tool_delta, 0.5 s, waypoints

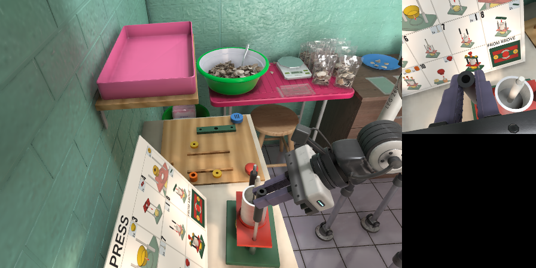R 94 436 311, -77 63 7, 9 0 100, 16. Base. Camera 678, -3 65 76, 100 5 0

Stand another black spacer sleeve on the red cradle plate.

R438500551501500499493 B500500500
